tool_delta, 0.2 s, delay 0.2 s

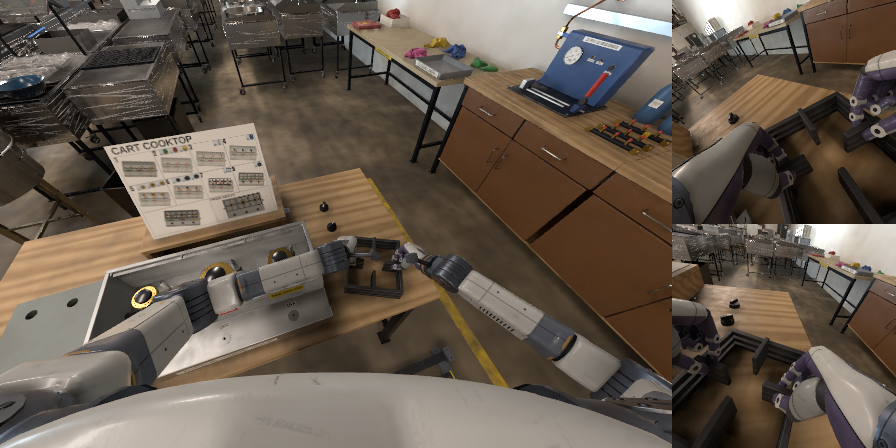R 194 670 356, -45 89 5, 12 0 99, 0, tips 15 37 124, 16 56 125, 6 44 71, -10 40 63, -21 39 57. L 60 668 371, 22 97 -2, -11 0 -99, 0, tips 16 -36 124, 16 -56 125, 6 -43 73, -10 -40 65, -21 -39 59. Base. Head 0 52. Camera 1523, 0 79 62, 100 0 0

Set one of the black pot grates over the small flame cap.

R513500474500500499500t503527488i505474487m500500496r500500496l501500497 L507501472500500500501t503473488i505525487m500500496r500500496l501500496 B500500500
